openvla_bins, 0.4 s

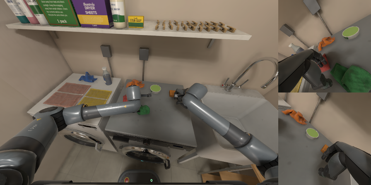R 274 55 671, -1 69 72, 8 -72 69, 28, tips 17 24 124, 26 69 125, 6 69 125, -15 69 121. L -35 62 683, 0 70 72, 21 70 -68, 50, tips 17 -14 124, 27 -80 125, 6 -81 125, -16 -81 121. Base. Head 0 46. Camera 1478, 0 -70 -72

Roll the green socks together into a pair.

128 128 128 128 128 128 75 128 128 128 128 128 128 128 128 128 128 128 128 156 145 120 128 104 102 138 128 128 128 128 128 128 128 128 128 128 128 128 128 128 128 128 128
